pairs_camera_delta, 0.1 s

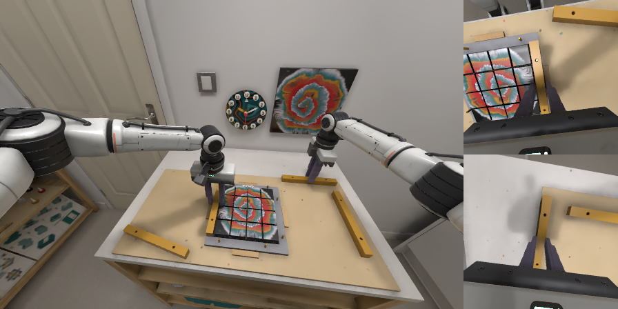R 336 97 663, 0 79 61, -11 61 -78, 21. L -56 166 557, -1 79 61, -99 -7 8, 29. Base. Head 0 38. Camera 1368, 0 -79 -61

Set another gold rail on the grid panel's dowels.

R: position x=-1 y=-15 z=-12 rotation rx=-0.1 ry=-0.1 rz=+0.0 grip=-8 | L: position x=+0 y=-6 z=-5 rotation rx=+0.0 ry=+0.7 rz=-0.1 | base forward=+0 left=+0 turn_left=+0.0 | head pan=-0.1 tilt=+0.0
